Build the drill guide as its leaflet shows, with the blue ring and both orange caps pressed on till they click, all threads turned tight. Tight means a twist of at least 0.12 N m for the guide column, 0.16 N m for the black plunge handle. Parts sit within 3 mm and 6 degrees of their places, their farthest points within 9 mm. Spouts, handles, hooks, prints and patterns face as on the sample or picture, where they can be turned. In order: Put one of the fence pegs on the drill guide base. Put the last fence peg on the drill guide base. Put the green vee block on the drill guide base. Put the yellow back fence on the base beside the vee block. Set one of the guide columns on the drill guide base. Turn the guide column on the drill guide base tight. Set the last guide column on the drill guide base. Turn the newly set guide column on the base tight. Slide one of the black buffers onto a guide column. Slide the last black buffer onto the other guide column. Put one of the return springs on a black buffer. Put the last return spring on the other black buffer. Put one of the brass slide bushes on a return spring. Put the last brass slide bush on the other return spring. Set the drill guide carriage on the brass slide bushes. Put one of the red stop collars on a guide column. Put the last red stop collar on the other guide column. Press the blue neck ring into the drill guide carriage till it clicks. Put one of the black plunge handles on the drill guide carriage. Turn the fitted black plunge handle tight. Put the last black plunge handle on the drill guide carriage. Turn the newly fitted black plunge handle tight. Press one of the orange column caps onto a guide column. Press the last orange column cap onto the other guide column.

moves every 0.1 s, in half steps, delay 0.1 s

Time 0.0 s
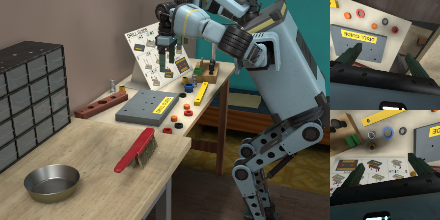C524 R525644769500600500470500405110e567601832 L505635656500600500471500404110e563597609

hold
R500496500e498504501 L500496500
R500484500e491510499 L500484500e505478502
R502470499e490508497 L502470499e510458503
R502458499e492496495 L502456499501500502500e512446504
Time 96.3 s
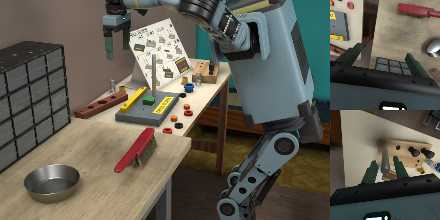C524 R574654839500600500516500401041e638596798 L465601588500600500466500406110e526553542

R500500500e500500500
R500500500500500500494e500500500
Re500500500
R500500500500500500494
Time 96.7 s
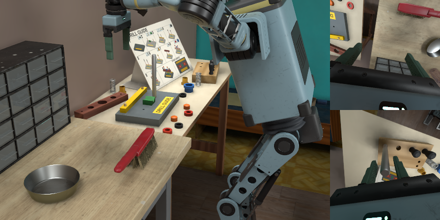C524 R574655839501600500516500401040e638596798 L465602588501600500466500406110e526553542

R500500500500500500494
hold
R500500500500500500494
hold
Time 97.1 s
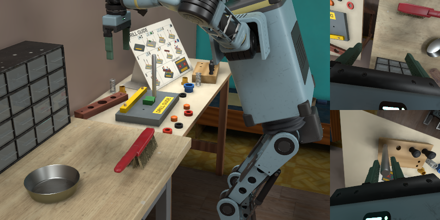C524 R574655839501600500516500401029e638596798 L465602588501600500466500406110e526553542

R500500500500500500494
hold
R500500500500500500494
hold
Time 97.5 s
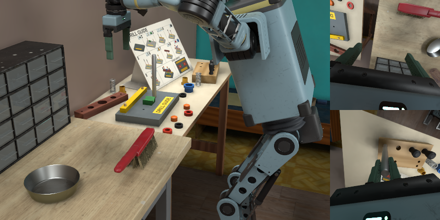C524 R574655839501600500516500401019e638596798 L465602588500600500466500406110e526553542

hold
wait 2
R500478500
R500454500
R499440498500498500500
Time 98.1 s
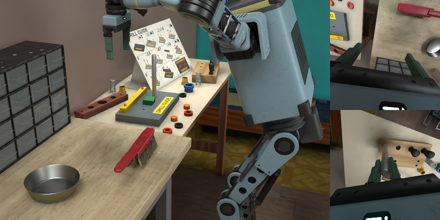C524 R574652839501600500516500401019e638596798 L465602588501600500466500406110e526553542

R498436496500494500500
R493426483500476500500
R488416466500458500500
R481424441500448500500
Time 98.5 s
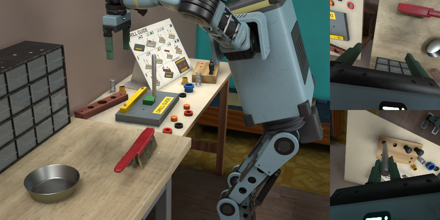C524 R573637837501600500528500404019e638595798 L465602588500600500466500406110e526553542

R475440421500446500500
R470458409500446500500
R467470401500444500500
R466482399500444500500
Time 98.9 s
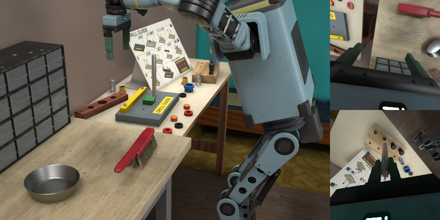C524 R567625817501600501568500426019e637594798 L465602588501600500466500406110e526553543

R466488399498444501500
R467494397498446501500
R464496396498446501500
R462500396500444500500e455494513
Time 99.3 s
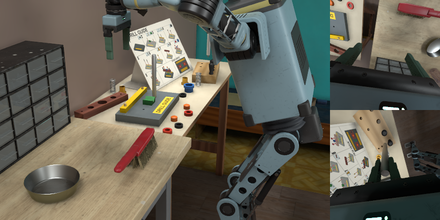C524 R560623798500600501589501455019e633594799 L465602588501600500466500406110e526553543

R461500399500444500500e446486512
R458500401498444501500e437484511 Le500500500
R455502400497446499500
R454500402499446498500
